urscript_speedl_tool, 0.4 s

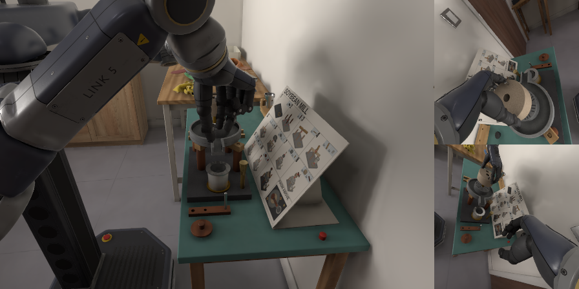R 0 202 394, 0 100 0, 49 0 87, 30, tips 14 25 124, 24 69 125, 7 70 125, -10 40 66, -21 39 59. L -11 297 797, 0 100 -1, -58 1 81, 94, tips 15 7 124, 20 -103 125, 4 -101 126, -13 -96 122, -28 -98 106. Base. Camera 1301, 0 51 86, 100 1 0

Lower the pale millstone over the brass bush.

speedl(in_tool([0.000, 0.000, 0.000, 0.00, 0.00, 0.00]), a=5) # right
rq_move(176) # right
set_thumb([0.000, 0.000, 0.000]) # right
set_index([0.000, 0.000, 0.000]) # right
set_middle([0.000, 0.000, 0.000]) # right
set_ring([0.000, 0.000, 0.000]) # right
set_little([0.000, 0.000, 0.000]) # right
speedl(in_tool([-0.001, -0.005, 0.009, 0.01, 0.02, 0.02]), a=5) # left
rq_move(44) # left
set_thumb([0.000, 0.000, 0.000]) # left
set_index([0.000, 0.000, 0.000]) # left
set_middle([0.000, 0.000, 0.000]) # left
set_ring([0.000, 0.000, 0.000]) # left
set_little([0.000, 0.000, 0.000]) # left
set_base([0.000, 0.000, 0.000])
